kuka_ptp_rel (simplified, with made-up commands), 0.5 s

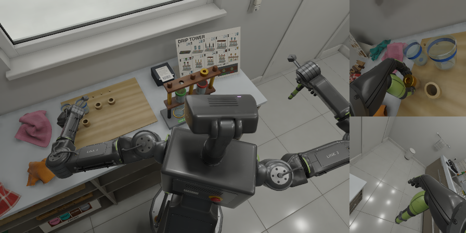R joints 113 61 -97 106 -113 104 -88, 488 -371 1135, 0 0 -100, 58 -82 -1, 96, tips 15 -12 123, 21 106 124, 4 106 125, -13 107 122, -28 104 102. L joints 115 118 -130 92 39 -62 81, 204 723 859, 0 1 -100, -9 -100 -1, 32, tips 15 -21 125, 24 -67 126, 6 -68 126, -10 -40 61, -21 -39 55. Torso joints 456. Base. Camera -262 68 1941, 51 10 -85, 23 -97 3

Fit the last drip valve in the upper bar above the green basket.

R: PTP_REL {A1 -0.02, A2 0.06, A3 0.00, A4 -0.02, A5 -0.02, A6 -0.06, A7 -0.06}
L: PTP_REL {A1 -0.13, A2 0.09, A3 0.15, A4 0.63, A5 -0.20, A6 -0.43, A7 0.35}
L: GRIP(17.0)
L: SET_thumb({thumb_x -0.1, thumb_y 0.6, thumb_z -0.1})
L: SET_middle({middle_x 0.2, middle_y -0.8, middle_z 0.9})
L: SET_ring({ring_x -0.9, ring_y -1.7, ring_z -3.5})
L: SET_little({little_x -0.7, little_y -2.2, little_z -3.3})
